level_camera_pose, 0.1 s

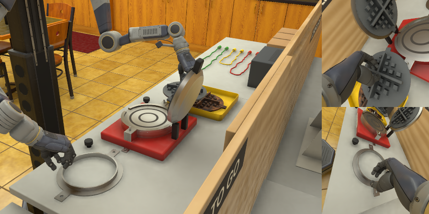R -295 614 763, 0 100 0, 86 0 51, 16, tips 15 31 124, 24 62 125, 6 62 125, -10 40 66, -22 39 60. L 120 548 1229, 0 100 0, -50 0 87, 18, tips 14 -30 124, 23 -62 125, 6 -63 125, -10 -43 56, -22 -42 51. Base. Camera 1484, 1 47 88, 100 -3 0
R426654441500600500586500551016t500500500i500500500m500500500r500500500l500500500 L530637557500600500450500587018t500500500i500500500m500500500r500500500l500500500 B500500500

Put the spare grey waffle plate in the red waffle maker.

R426653441500600500586500551016 L523636557500600500436500577002t502468486i498516494m499516492l501501501
